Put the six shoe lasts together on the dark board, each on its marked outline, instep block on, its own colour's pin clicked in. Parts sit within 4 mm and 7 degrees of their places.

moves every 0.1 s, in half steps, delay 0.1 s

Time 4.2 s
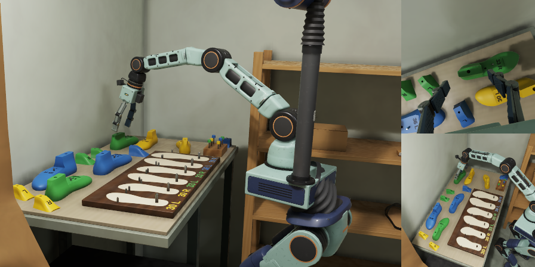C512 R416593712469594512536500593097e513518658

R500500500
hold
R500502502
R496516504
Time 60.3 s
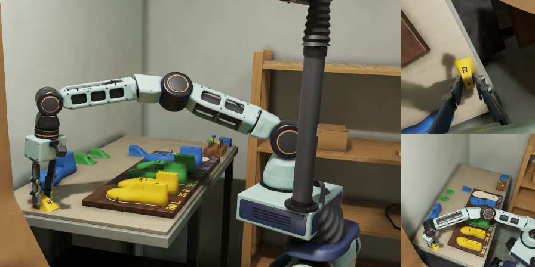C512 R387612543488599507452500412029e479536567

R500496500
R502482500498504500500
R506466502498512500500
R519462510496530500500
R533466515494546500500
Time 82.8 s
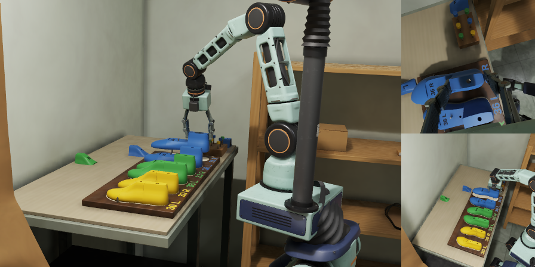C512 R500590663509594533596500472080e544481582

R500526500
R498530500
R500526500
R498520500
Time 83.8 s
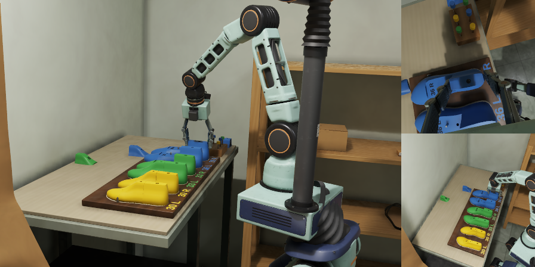C512 R500598663510594533596500472080e540483585

hold
R500496498
R500494498
R498490496
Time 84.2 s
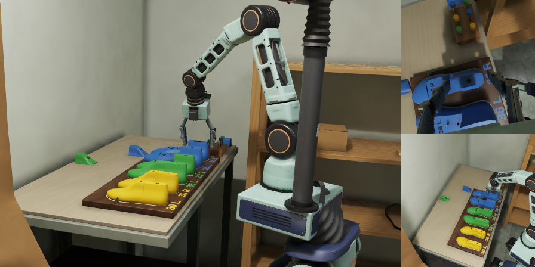C512 R500598663509594533596501472097e541483585

R499478492
R495462488
R487446483500508504497
R473438486497516510492
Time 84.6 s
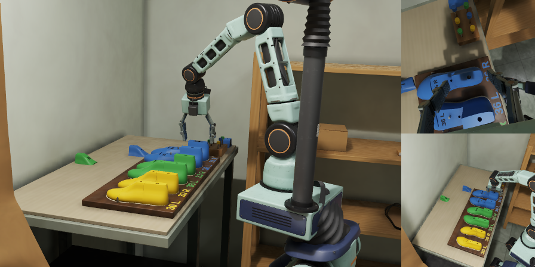C512 R499592661509594533596501472096e543481582

R452462504495528516500
R434494525492538521494
R425516534490544525500
R425520538490546525494
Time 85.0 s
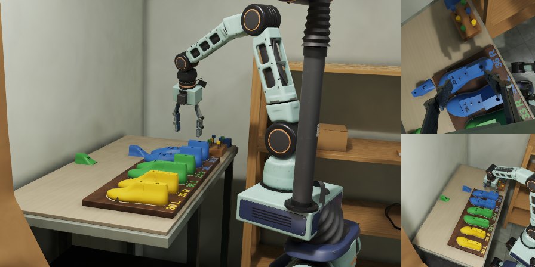C512 R487585664503596528586512450082e541482583

R427520538490546523500
R425522538488546523494e457536555
R427520538488544523500
R427520538486546523494
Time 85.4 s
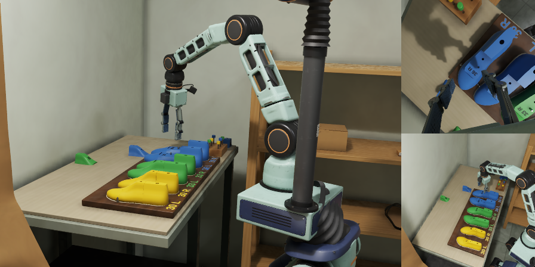C512 R471590672495598519560518422071e530489595

R425520538486546521500
R427520538484546519494
R427520538484546519500
R427520538482546519494
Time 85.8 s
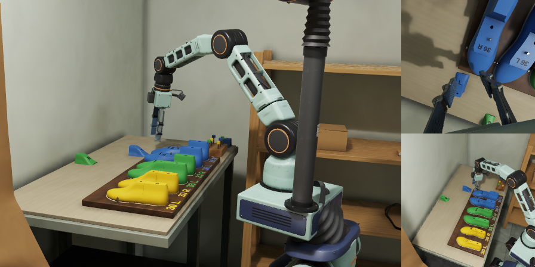C512 R455594680486598511526514405060e520501606

R429520536483544517500
R437518535485538515500
R452512526487530511500
R469508515491520507500
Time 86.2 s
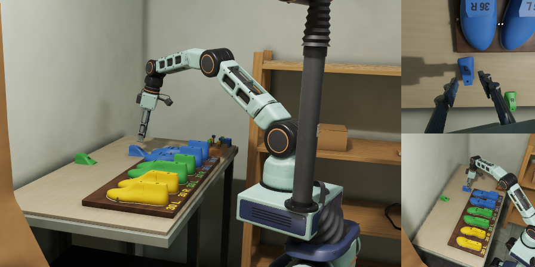C512 R440598688478597504494503400054e511516617

R485502507
R496500502500502502497
hold
hold
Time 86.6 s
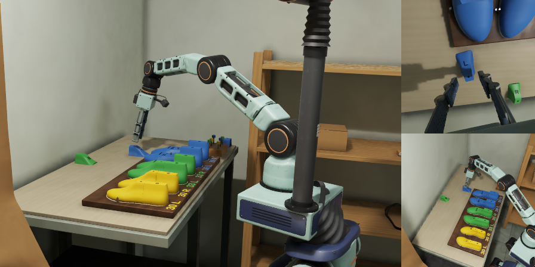C512 R437599689476597503488500401051e509522620

hold
hold
R498514502
R494528503
R490540503
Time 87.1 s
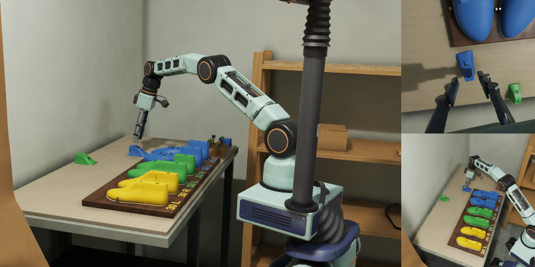C512 R437600690476597503488500401051e509523620

R490540501
R492534499
R494524500502502500460
R496512500502500500460
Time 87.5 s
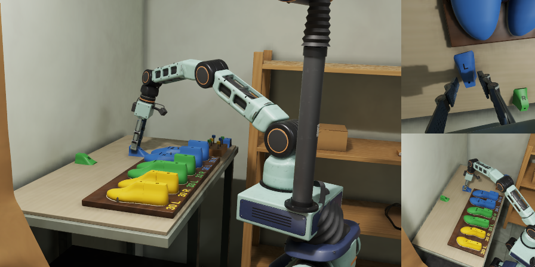C512 R435608690476597503488500401051e507527621

R498504500500500500460
R500500502500500500460
R502500502500500500465
hold
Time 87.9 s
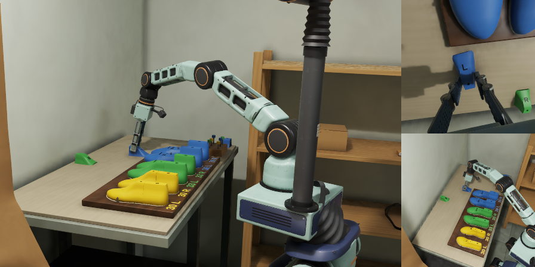C512 R435610690476597503488500401034e507527621

R500500500
hold
R500498500
R500484500500496500500
R500468498502490498500
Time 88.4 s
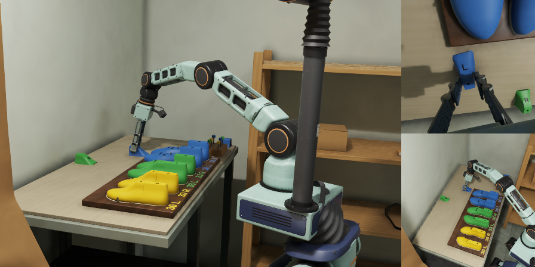C512 R435609690476597503488500401034e507527621

R504458494506474495500
R511460489509456491500
R517464483509448491500
R520470478507446491500
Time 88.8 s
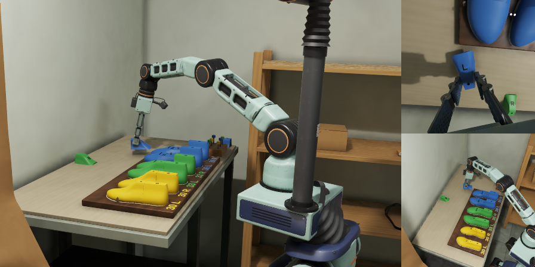C512 R436601689480598503512505401034e507525620

R524476474507448491500
R526480474507448491500
R527482470505446490500
R526484472505446490500
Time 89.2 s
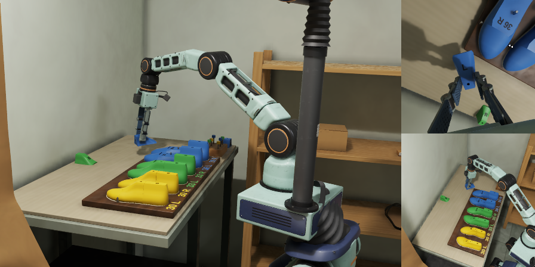C512 R442596683486599501551508414034e510519617

R529486470505448490500
R529486468503448490500
R529488470501446490500
R529492470501446490500
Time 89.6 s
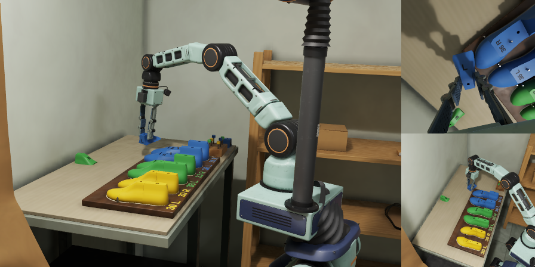C512 R447593676492600500581506442034e513512614

R529492470501446490500
R529490468499446492500
R529492470499448492500
R529492470497448492500
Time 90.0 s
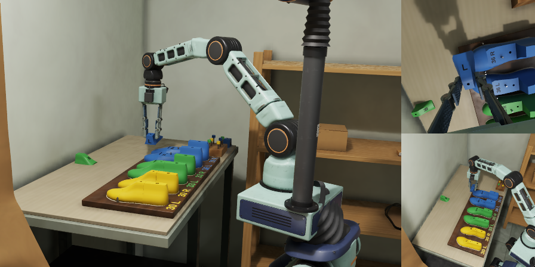C512 R454591669499600498598501480034e516507611

R529492470497446492500e520482496
R531492470497448492500
R529490470495448492500
R527492468493446491500
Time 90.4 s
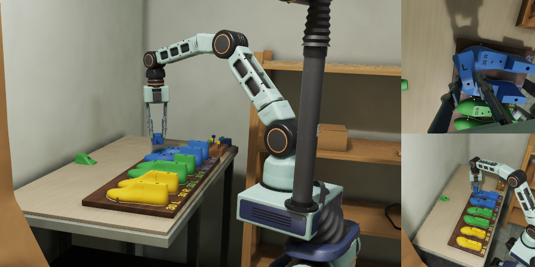C512 R460589663506600497598495520034e521502609

R529492470493448493500
R529492470493448493500
R529490470493448493500
R529492468491448493500
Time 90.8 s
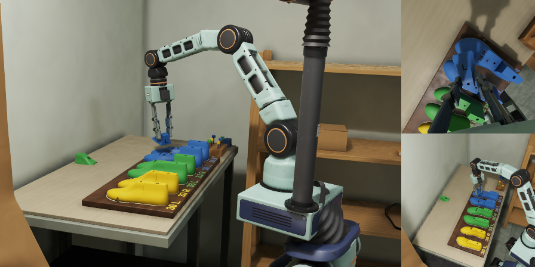C512 R466588656512599496581493557034e525498606

R531490468491446493500
R529492470489448493500
R529492470489448493500
R526492472489450493500
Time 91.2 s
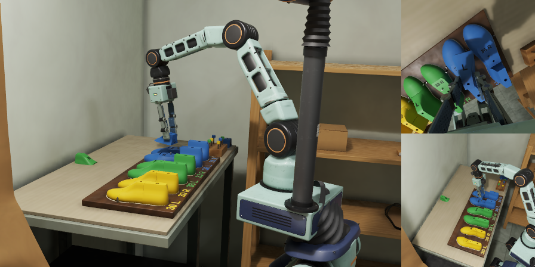C512 R473586649519598494552495585034e528495604

R520492476490460495500
R513496485492474495500
R507498493496488498500
R502500498
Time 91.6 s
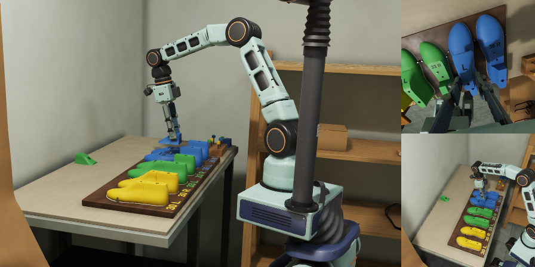C512 R476585645523597494528500596034e531493602

hold
hold
R500516500498500500500
R500530498498498500500
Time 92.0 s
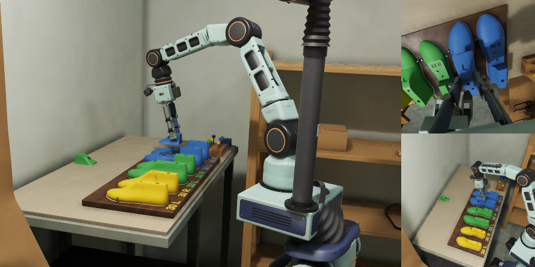C512 R477585644523597494527500596034e531492602

R502538498
R504536498
R502530498500500502500
R500522500
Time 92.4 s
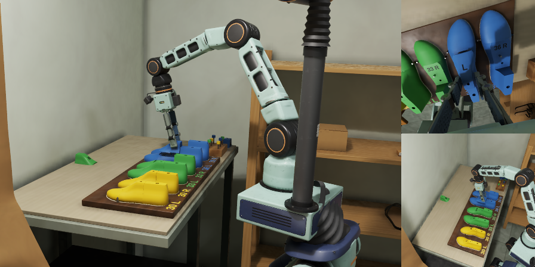C512 R477593644524597493526501596034e530494604

R500518500
R500516500
R500510500
R500504500
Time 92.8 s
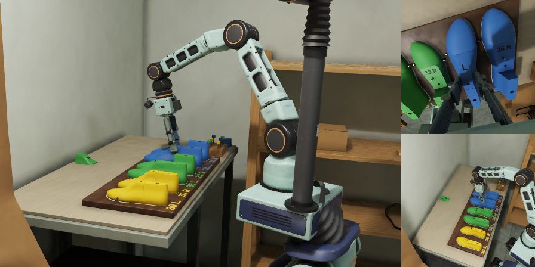C512 R477597644523597493527501596034e529495604

hold
hold
R500502500500500500517
R500500500
hold
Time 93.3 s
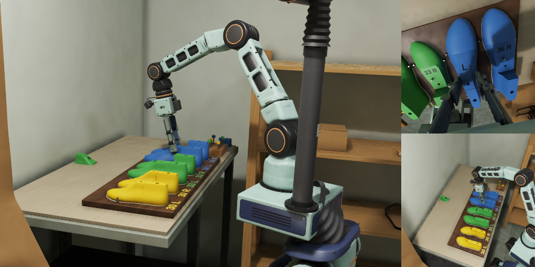C512 R477597644523597492527501596040e529495605

R500496500
R498492500
R496486500
R494472501
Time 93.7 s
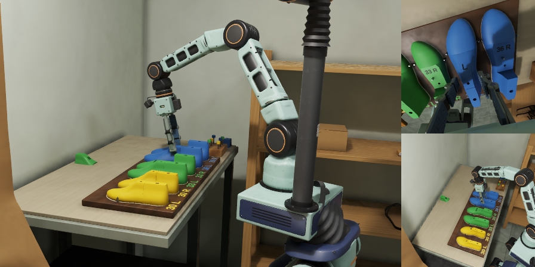C512 R477595644523597493527501596051e529495604

R495458510500500500495
R517450538502500504500
R544452570503500510492
R569474588503500512500e553488514
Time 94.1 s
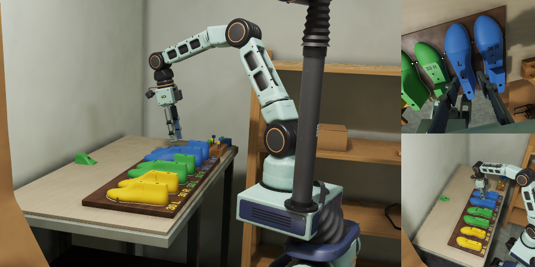C512 R479586650521598494526501596044e531493604

R580502595503500512495
R586520595503500510500
R587522593505500510495
R588522596505500512500
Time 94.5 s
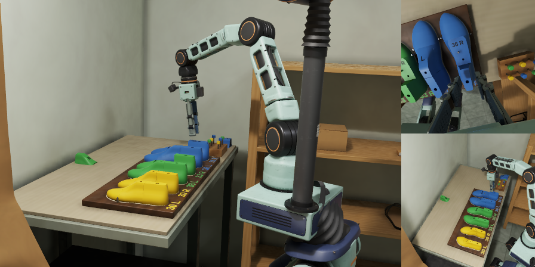C512 R497587670511599496526501596034e542492608

R587522593503500512496
R577520585503500510500
R568518574505500508500
R548512550503500506500
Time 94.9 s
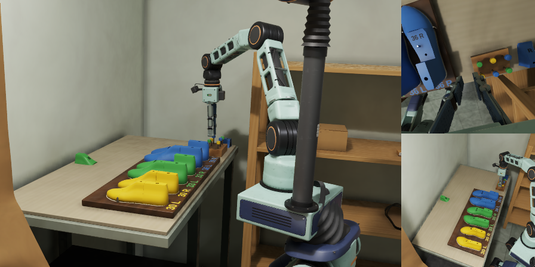C512 R515591690502600498526501596027e550494615

R530508531
R511504513502500500500
R504500504
hold
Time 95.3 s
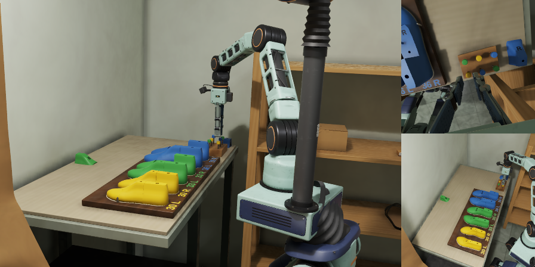C512 R521593696500600499526501596027e554497619

hold
R500518500
R502536500
R502538500
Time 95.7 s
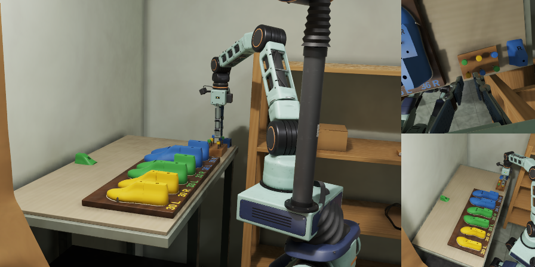C512 R521595696500600500526500596027e554497619

R500528500500500500473
R498514500
R500506500
R500502500
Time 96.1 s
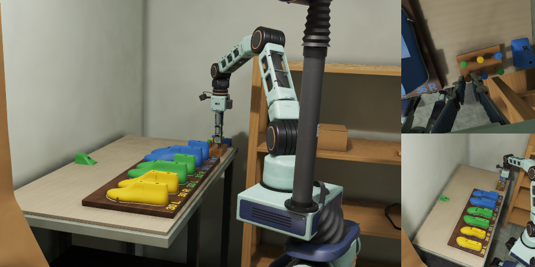C512 R521600696500600500526500596015e553498621

hold
hold
R500498500
R500482500
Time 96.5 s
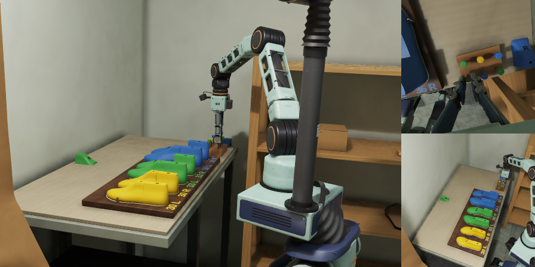C512 R521601696500600500527500596014e553498621

R500458498
R499428492
R492406481
R476410450
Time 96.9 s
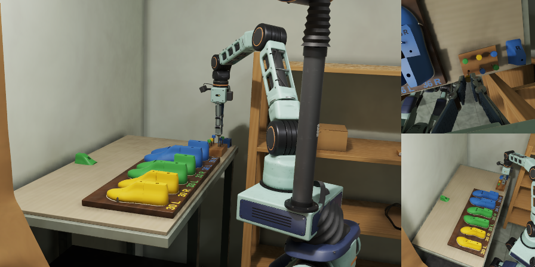C512 R521589694500600500526500596014e554496617

R463430419
R454458400
R451476394
R447490387
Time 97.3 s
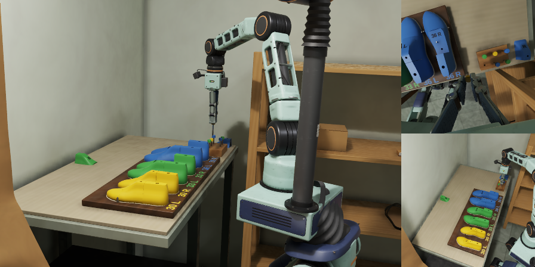C512 R512576677500600501527499596014e553487603

R449498387
R449502389
R447502387
R449502389
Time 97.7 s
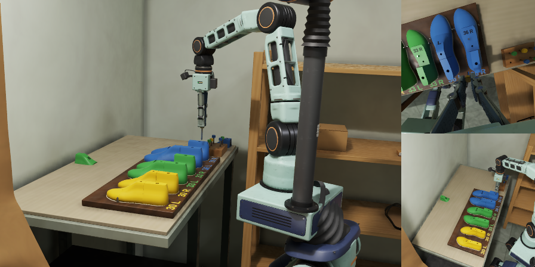C512 R500575652500600500527500596014e553481587

R449502389
R449502387
R449502389
R449502389500500502500
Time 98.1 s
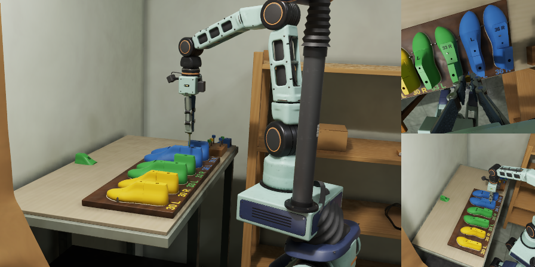C512 R489575627501600500527500596014e554478576

R447502389
R447502387
R447502387
R449502387
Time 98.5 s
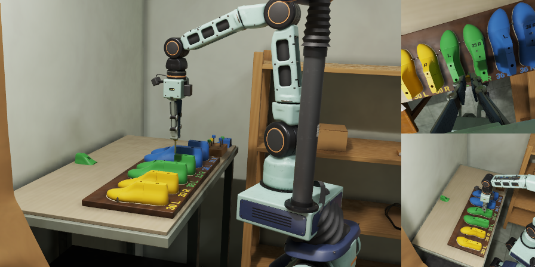C512 R477576603500600501527499596014e554478570

R449502389
R454502402
R461502416
R473502442e483504515
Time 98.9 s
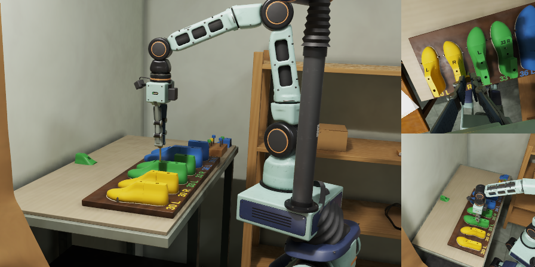C512 R467576580501600501527499596014e550478570

R483500464
R493500487
hold
hold
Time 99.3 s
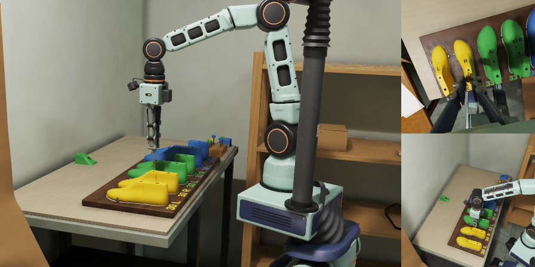C512 R463577573500600500527500596014e547479572

hold
hold
R500510502
R500520502
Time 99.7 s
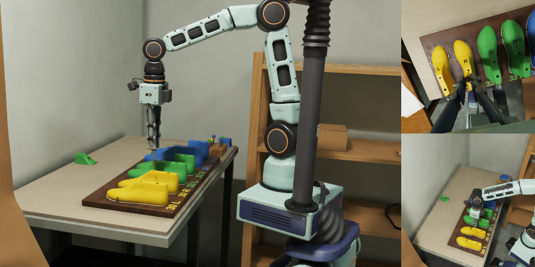C512 R463577573500600500527500596014e547479572

R500524500
R500522500
R500518500
R500514500
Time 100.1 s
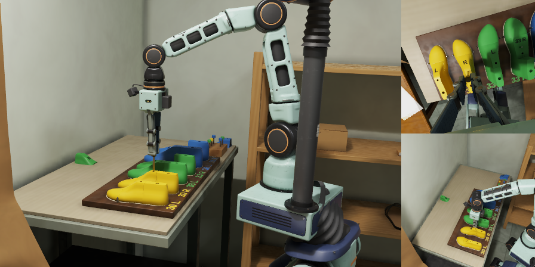C512 R464582573500600500527500596014e545479573

hold
R500502500
hold
hold
R500512500
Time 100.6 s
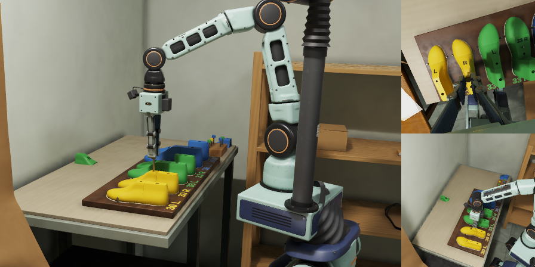C512 R464583573500600500527500596014e545480574

R500524500
R500528500
R500526500
R500528500
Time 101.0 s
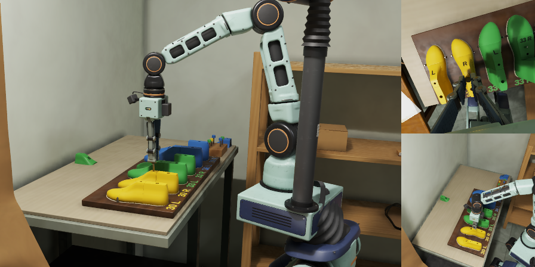C512 R464587573500600500527500596014e543480575

R500528500
R502534500498500500500
R502542500
R500534500
